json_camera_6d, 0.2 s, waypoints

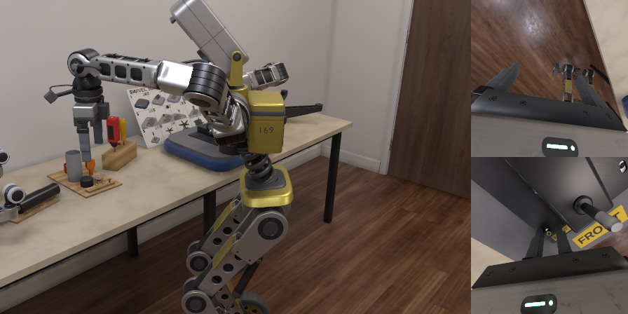R -50 -63 2237, -2 93 37, 96 -8 27, 24. L -352 -23 1202, -3 93 38, -3 -38 93, 110. Base. Camera 1528, 2 -93 -38
{"right": {"position": [-0.050, -0.063, 2.237], "rotation": [-0.285, -0.359, 0.889, 0.958, -0.083, 0.274], "gripper": 0.024}, "left": {"position": [-0.352, -0.023, 1.202], "rotation": [-0.999, -0.014, -0.034, -0.026, -0.379, 0.925], "gripper": 0.110}, "base": [0.000, 0.000, 0.000]}

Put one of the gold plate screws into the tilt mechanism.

{"right": {"position": [-0.051, -0.063, 2.236], "rotation": [-0.287, -0.359, 0.888, 0.957, -0.084, 0.276], "gripper": 0.024}, "left": {"position": [-0.352, -0.024, 1.202], "rotation": [-0.999, -0.014, -0.034, -0.026, -0.378, 0.925], "gripper": 0.110}, "base": [0.000, 0.000, 0.000]}
